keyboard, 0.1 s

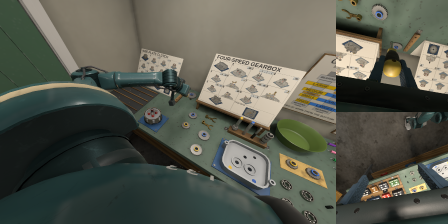R 438 138 -279, 0 100 0, -72 0 69, 110. L 87 385 523, 39 73 56, -82 0 57, 31. Base. Head 44 46. Camera 586, 0 72 69, 100 0 0

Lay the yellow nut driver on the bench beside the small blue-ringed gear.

L> f14 x10
